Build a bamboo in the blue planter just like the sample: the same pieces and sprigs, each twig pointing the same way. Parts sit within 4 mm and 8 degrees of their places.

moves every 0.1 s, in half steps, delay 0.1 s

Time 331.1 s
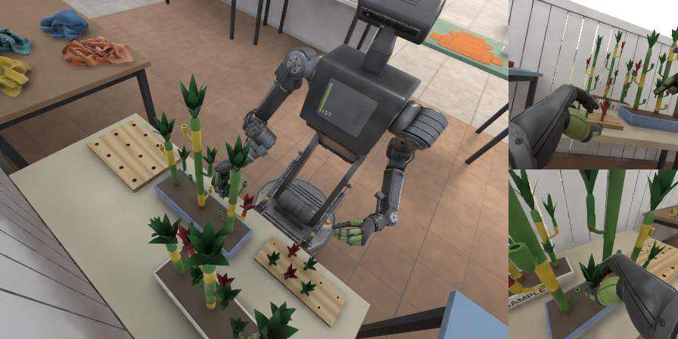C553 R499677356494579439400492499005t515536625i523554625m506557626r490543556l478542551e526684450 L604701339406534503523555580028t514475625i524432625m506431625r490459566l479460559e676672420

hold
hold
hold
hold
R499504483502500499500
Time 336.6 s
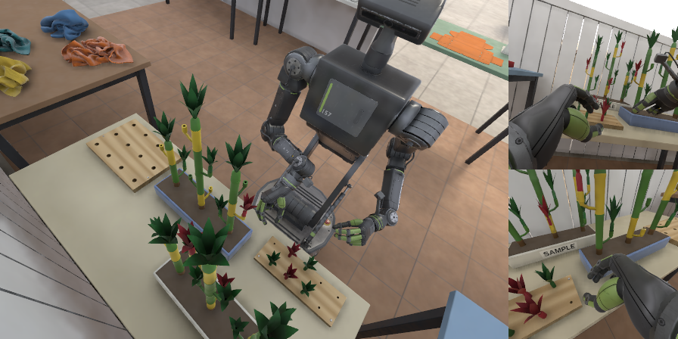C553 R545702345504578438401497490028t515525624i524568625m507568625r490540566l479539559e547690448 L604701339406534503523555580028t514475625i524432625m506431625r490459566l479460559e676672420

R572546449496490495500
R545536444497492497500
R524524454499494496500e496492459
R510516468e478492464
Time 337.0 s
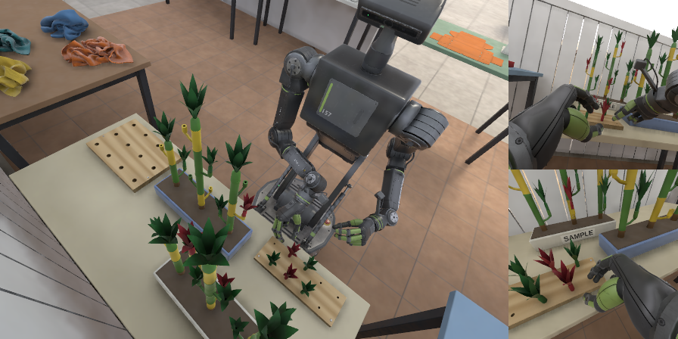C553 R559710335510577437401499484028t515525624i524568625m507568625r490540566l479539559e555690440 L604701339406534503523555580028t514475625i524432625m506431625r490459566l479460559e676672420

R500510484e483494480
hold
hold
hold
hold
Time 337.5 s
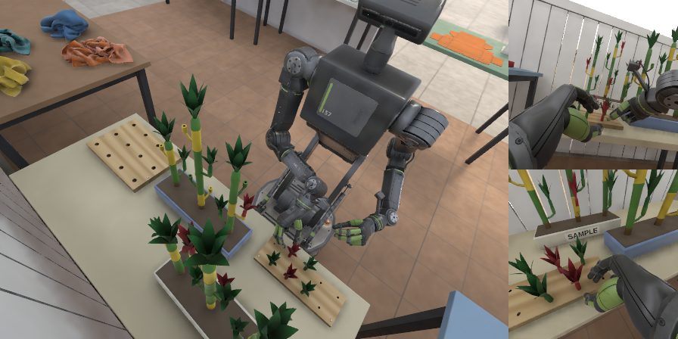C553 R560712331512577437402501483028t515525624i524568625m507568625r490540566l479539559e552688435 L604701339406534503523555580028t514475625i524432625m506431625r490459566l479460559e676672420

R500508487e489496483
R501512476e479490468
R503514469e476486460
R503514469t500505500i500495500m500495500e479484460
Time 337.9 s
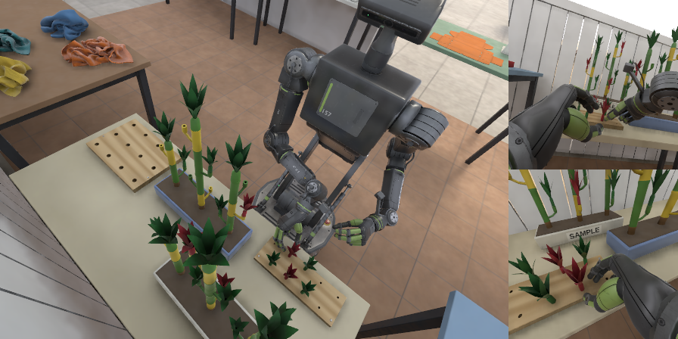C553 R561714327511577437402500483028t515525624i524568625m507568625r490540566l479539559e549687432 L604701339406534503523555580028t514475625i524432625m506431625r490459566l479460559e676672420

R504512473e486486468
R502508480i500495500m500495500e492490475
R499504490t500504500i500495500m500495500e496496485
R500502497t500504500i500495500m500495500
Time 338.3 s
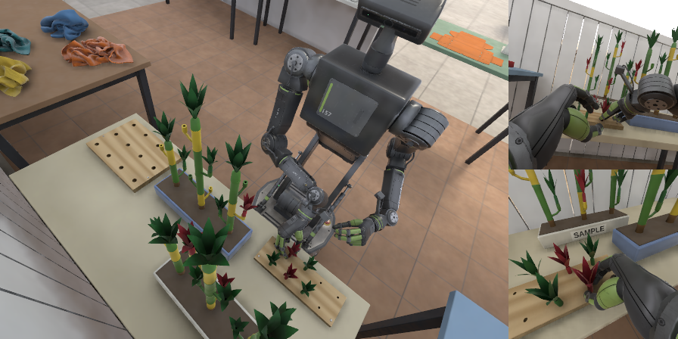C553 R561716322511577437402500483018t515530624i524563625m507563625r490540566l479539559e546684425 L604701339406534503523555580028t514475625i524432625m506431625r490459566l479460559e676672420

Ri500495500m500495500
Rt500504500i500495500m500495500
Rt500504500i500495500m500495500
Rt499504500i500494500m500494500
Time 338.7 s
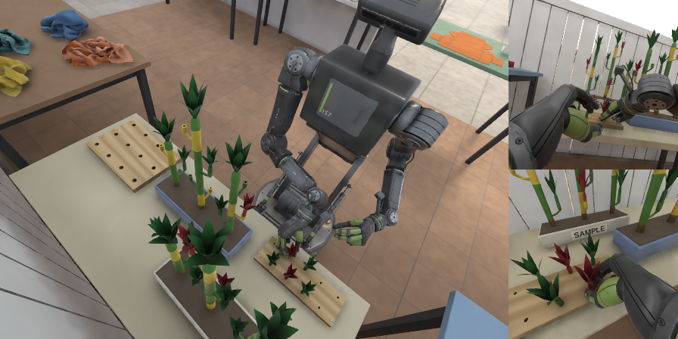C553 R561716322512577437402500483010t516533624i524558626m507558626r490540566l479539559e546684424 L604701339406534503523555580028t514475625i524432625m506431625r490459566l479460559e676672420

Rt499499500i500494500m500500499
Rt500505498i499498499m499497498r500500499
Rt501511496i499498498m499496497r500500497l500500498
R500500500t502515496i498498498m499494498
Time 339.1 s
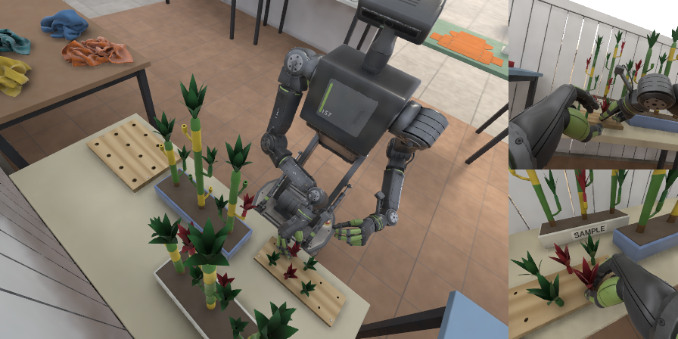C553 R561716322512577437402500483006t515533625i524553626m506556625r490540566l479539559e546684424 L604701339406534503523555580028t514475625i524432625m506431625r490459566l479460559e676672420

R500488500t501513496i499497498r500500497l501500497e488494492
R499474498i499496498r500500497e474488485
R497472500t501510497i499495498m500493497r500500497l501501498e476488484
R498478501r500500497l501501498e481490487
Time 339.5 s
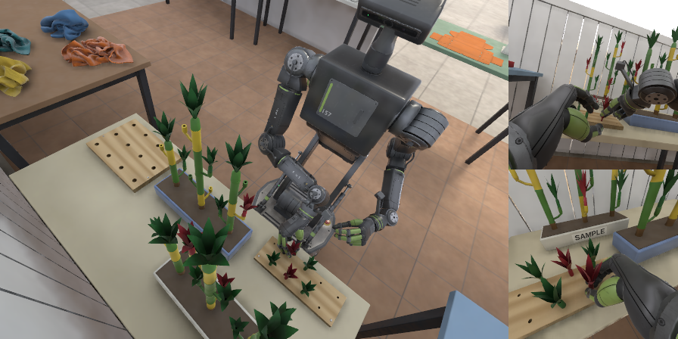C553 R561712322512577437402500482005t516536624i524555625m506557626r490540562l479539556e543683422 L604701339406534503523555580028t514475625i524432625m506431625r490459566l479460559e676672420

R498488501
Rr500500497l500500498
R500502500
Rt500511496r500501497l500500498
hold
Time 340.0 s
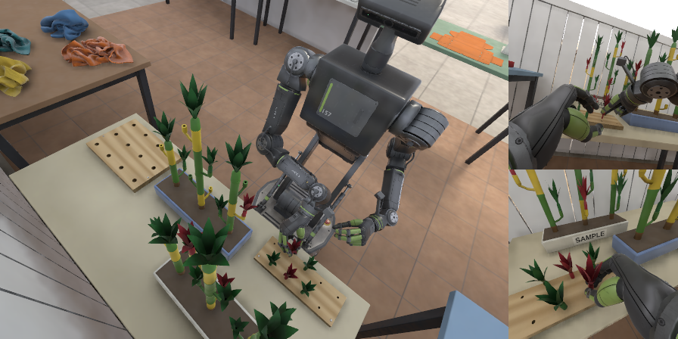C553 R561709322512577437402500483005t516536624i524554625m506556626r490540558l479540553e541682421 L604701339406534503523555580028t514475625i524432625m506431625r490459566l479460559e676672420

hold
R495488512r499501499l500501499
R490474529
R477458548501502502500
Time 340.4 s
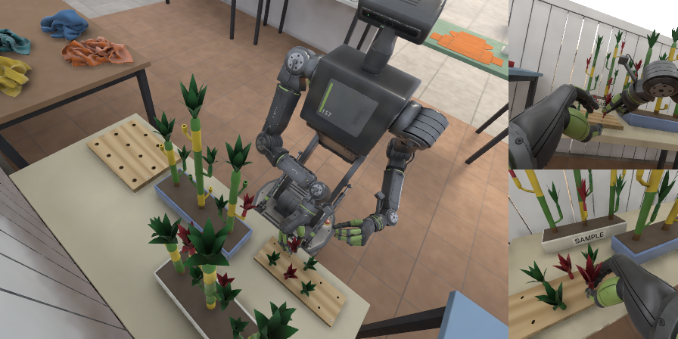C553 R561707324512577437402500483005t516536624i524554625m506556625r490541557l479541552e540682422 L604701339406534503523555580028t514475625i524432625m506431625r490459566l479460559e676672420

R461448562501506502500r500502499l500501499e463504537
R440450566500510503500e454500541
R422458566500512503500e451498547
R414464565503514503500e448494549
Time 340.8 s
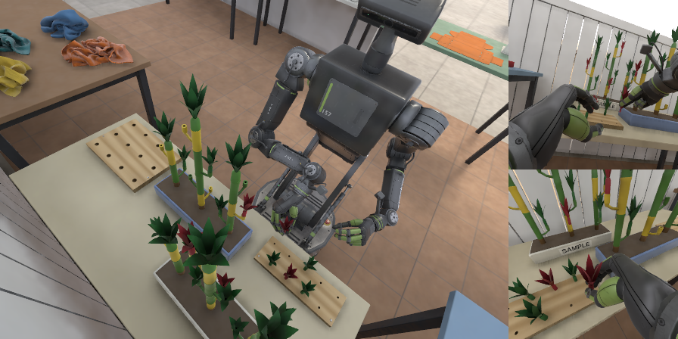C553 R553698335508577437401499487005t516536624i524554625m506556625r490543556l478542551e533683429 L604701339406534503523555580028t514475625i524432625m506431625r490459566l479460559e676672420

R409468563503514503500e448490549
R408468559503514503500e447486552
R408470559503514503500e451484554
R410470560503514503500e451480557
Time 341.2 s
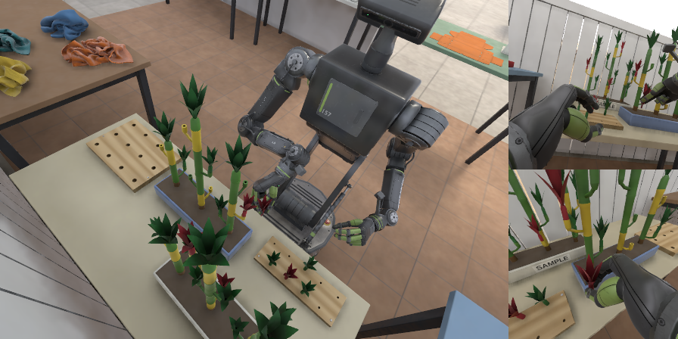C553 R531689351499578437400497498005t516536624i524554625m506556625r490543556l478542551e521681441 L604701339406534503523555580028t514475625i524432625m506431625r490459566l479460559e676672420

R410470560503514503500e451474557
R407468560503514503500e451470560
R410470560501514502500e455466561
R411470559501514502500e458464562
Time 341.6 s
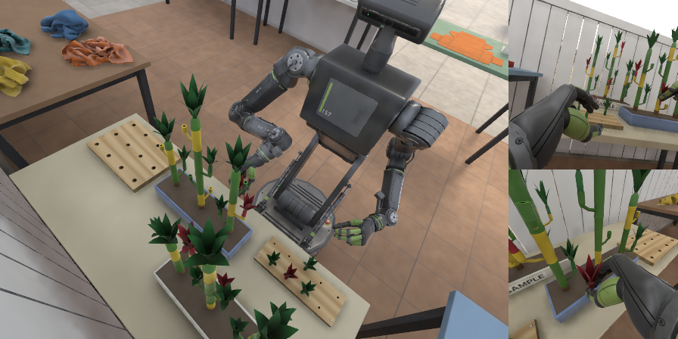C553 R513682363492579439400496507005t516536624i524554625m506556625r490543556l478542551e511675454 L604701339406534503523555580028t514475625i524432625m506431625r490459566l479460559e676672420

R416470555503512503500e464460559
R426478549503510503500t499510497i499496499e470460557
R443488538e477464551
R464504522501504502500
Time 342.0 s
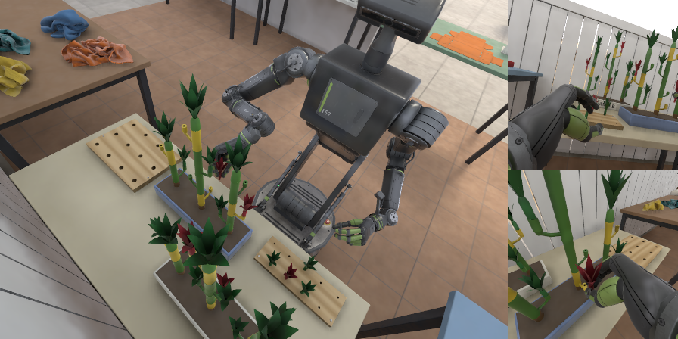C553 R493676377486579441401494516005t515536624i524554625m506556626r490543556l478542551e502666467 L604701339406534503523555580028t514475625i524432625m506431625r490459566l479460559e676672420

R485518510
R494516502
hold
hold
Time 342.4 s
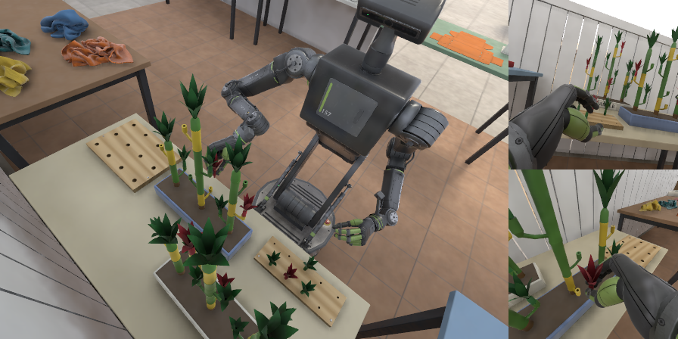C553 R490678379484580441402493517005t515535624i523554625m506556625r490543556l478542551e501664473 L604701339406534503523555580028t514475625i524432625m506431625r490459566l479460559e676672420

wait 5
R500502497
hold
hold
hold
R496502485
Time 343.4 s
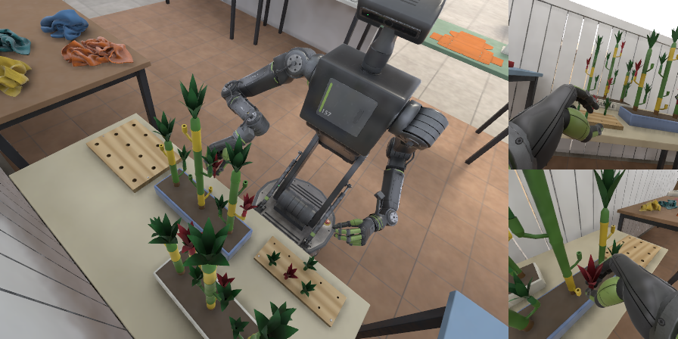C553 R490678379484580442402493517005t515535624i523554625m506556625r490543556l478542551e501664472 L604701339406534503523555580028t514475625i524432625m506431625r490459566l479460559e676672420

R492506472502500499500
R491508461506500498500
R489508459506500498500
R491508468504500499500
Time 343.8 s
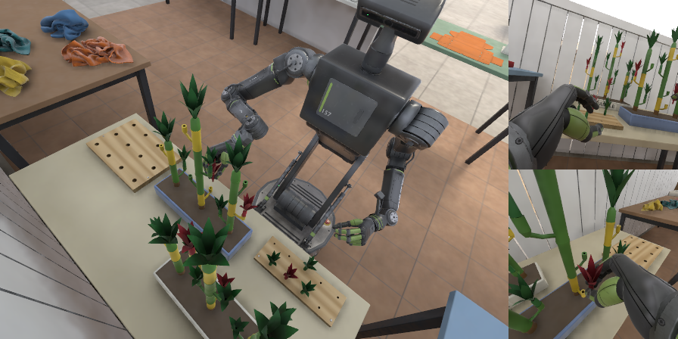C553 R488679374485581443402494517005t515535624i523554625m506556625r490543556l478542551e502666466 L604701339406534503523555580028t514475625i524432625m506431625r490459566l479460559e676672420

R496508480
hold
hold
R499502498
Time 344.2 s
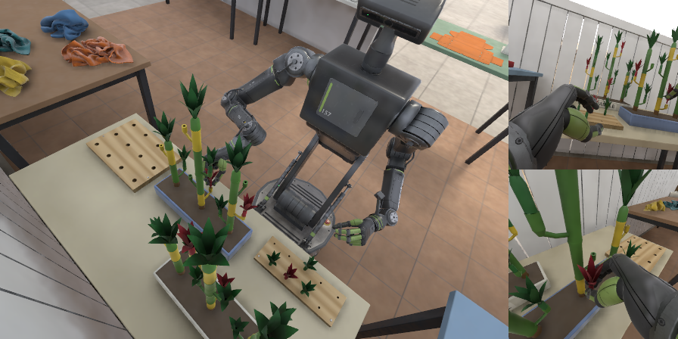C553 R487680369485582445402494517005t515535624i523554625m506556625r490543556l478542551e502667461 L604701339406534503523555580028t514475625i524432625m506431625r490459566l479460559e676672420

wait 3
R500504500
R501506502
R501506502
R500506500
